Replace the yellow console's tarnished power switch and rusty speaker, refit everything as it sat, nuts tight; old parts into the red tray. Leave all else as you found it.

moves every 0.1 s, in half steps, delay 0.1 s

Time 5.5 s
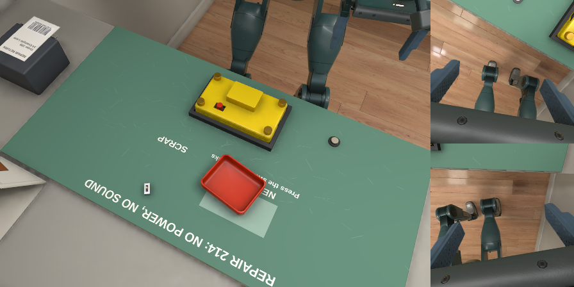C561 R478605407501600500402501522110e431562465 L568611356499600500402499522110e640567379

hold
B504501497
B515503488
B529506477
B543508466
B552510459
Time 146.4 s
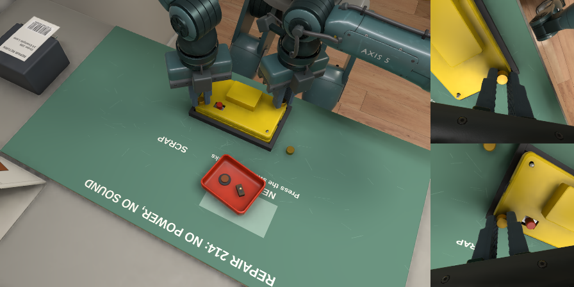C561 R494640349501600501600499508014e447552398 L534639348499600499597501525015e602587315

R502500499500620500500e521470497 L500502500499620498500
R500500500500620500500 L500502500499620498500
R500500500500622500500e510486499 L500502500500622500500
R500500500500620500500 L500502500500620500500
R500500500500620500500e500500500 L500502500499620498500
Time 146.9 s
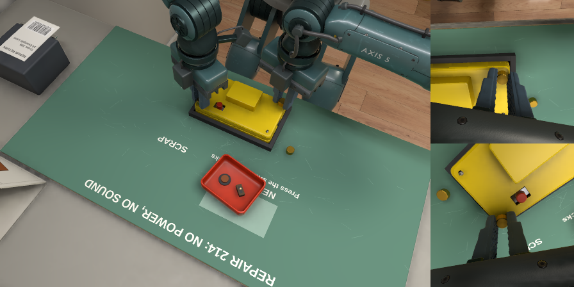C561 R494640349501600500540500408014e452545397 L534639348499600499556500417015e602586315

R500500500500620500500 L500502500500620500500
R500500500500614500500 L500502500500614500500
R500500500500570500500 L500502500500570500500
R500500500500526500500 L500502500499526498500
hold
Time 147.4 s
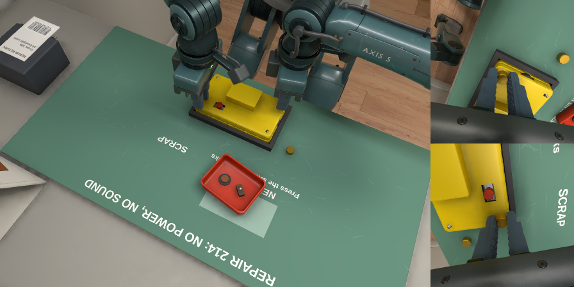C561 R494640349501600500456501410014e454543397 L534639348499600499473499404015e602586315

L500502500500500500500
hold
hold
R500500500500452500510 L500502500500450500510e502494499
R500500500500404500507 L500502500500400500506
R500500500500384500500 L500500500500380500500
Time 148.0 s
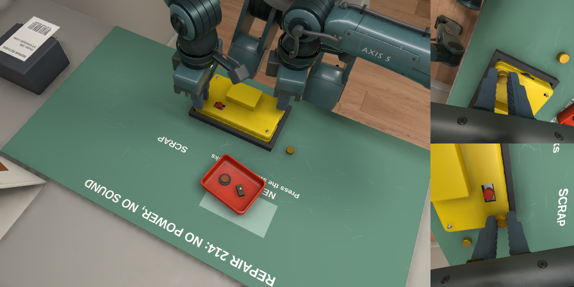C561 R494640349501600500478500402023e452546397 L534640348499600499496499400022e602585315

R500500500500382500500 L500498500501380502500
R500502500500382500500 L500500500501378502500
R500502500500382500500 L500500500500378500500
R500500500500382500500 L500500500500378500500
R500500500500384500500 L500500500500380500500e500500500
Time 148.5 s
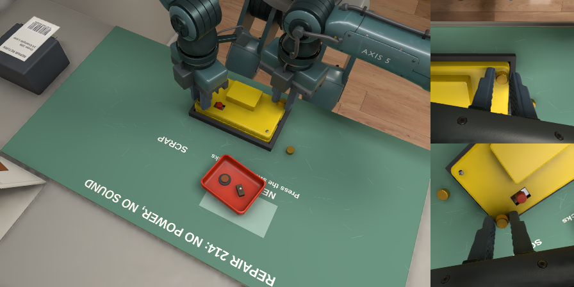C561 R495641349501600500577499436021e446553398 L534639348499600499588500453021e602588315

R500500500500382500500 L500500500500380500500
R500500500500382500500 L500500500500380500500
R500500500500384500500e491514502 L500502500500380500500
R500500500500384500500 L500500500500380500500
R500500500500382500500 L500500500500380500500e502498499
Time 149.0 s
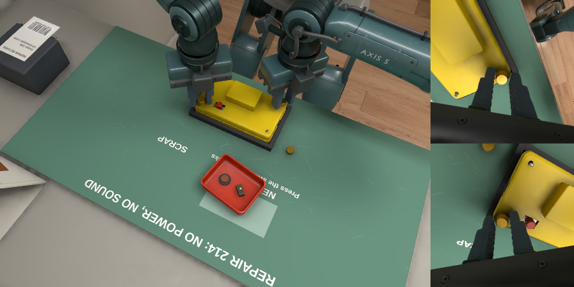C561 R494640349501600501592499538021e444558398 L534640348499600499581501559021e602589315

R500500500500382500500 L500500500500380500500
R500500500500382500500e494510502 L500500500500380500500
R500500500500382500500 L500500500500380500500
R500500500500382500500 L500500500500380500500
R500502500502382499500 L500500500500378500500
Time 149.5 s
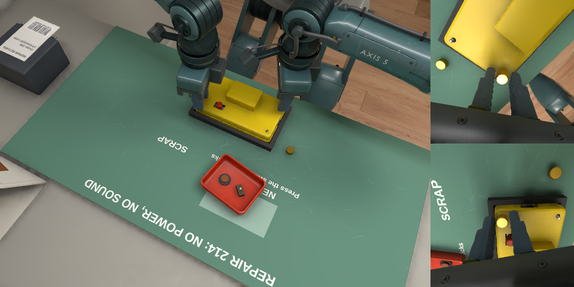C561 R495640349501600500508500600021e442562399 L534639348500600499483501599021e602590315

R500500500502382499500e496510501 L500500500500378500500
R499500498500384500500 L500500500498380501500
R500500500500382500500 L500500500500380503500
R500500500500380500500 L498500501501380502500e503506500
R500500500500382500500 L500500500500382500500
